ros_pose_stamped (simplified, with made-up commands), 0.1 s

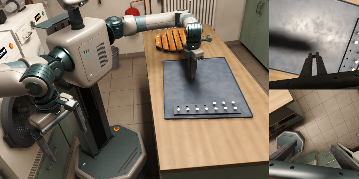R 403 -451 243, 0 0 -100, 0 -100 0, 128. L 535 297 93, 1 0 -100, 79 -62 1, 14. Base. Camera 901 -672 791, -51 62 -60, 82 56 -12
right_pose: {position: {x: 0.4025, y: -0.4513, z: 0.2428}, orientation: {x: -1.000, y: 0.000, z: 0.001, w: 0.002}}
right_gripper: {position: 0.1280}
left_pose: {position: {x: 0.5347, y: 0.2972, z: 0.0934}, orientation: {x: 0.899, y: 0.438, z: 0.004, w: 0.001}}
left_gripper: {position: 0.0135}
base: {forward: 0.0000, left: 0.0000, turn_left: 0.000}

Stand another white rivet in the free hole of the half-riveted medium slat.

right_pose: {position: {x: 0.4025, y: -0.4513, z: 0.2429}, orientation: {x: -1.000, y: 0.000, z: 0.001, w: 0.001}}
left_pose: {position: {x: 0.4845, y: 0.3491, z: 0.0927}, orientation: {x: 0.899, y: 0.438, z: 0.000, w: -0.001}}
left_gripper: {position: 0.0003}
base: {forward: -0.0001, left: 0.0001, turn_left: 0.000}
